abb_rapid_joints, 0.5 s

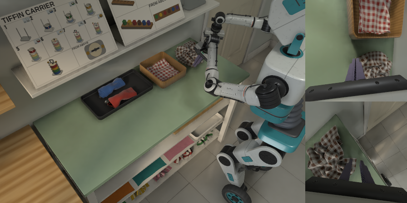R joints 74 38 -73 69 75 -83 -97, 607 -270 800, 14 6 -99, -80 -58 -15, 30. L joints 58 -7 -53 71 27 -96 -41, 575 -63 818, 37 -6 -93, 92 -7 37, 2. Torso joints 290. Base. Camera -64 1166 1942, 42 -52 -74, -77 -63 0
T_ROB_R: MoveAbsJ [74.4,37.7,-73.5,68.9,75.3,-82.9,-96.8], vmax, fine, tool0;
T_ROB_R: g_MoveTo 29.7;
T_ROB_L: MoveAbsJ [58.2,-6.9,-53.3,70.9,27.2,-95.6,-40.6], vmax, fine, tool0;
T_ROB_L: g_MoveTo 2.2;
Set_torso [290.4];
Set_base [0.0,0.0,0.0];

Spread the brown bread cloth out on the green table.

T_ROB_R: MoveAbsJ [76.0,32.1,-74.2,59.5,75.9,-85.4,-100.4], vmax, fine, tool0;
T_ROB_L: MoveAbsJ [58.2,-6.9,-53.3,71.0,27.2,-95.6,-40.7], vmax, fine, tool0;
T_ROB_L: g_MoveTo 0.0;
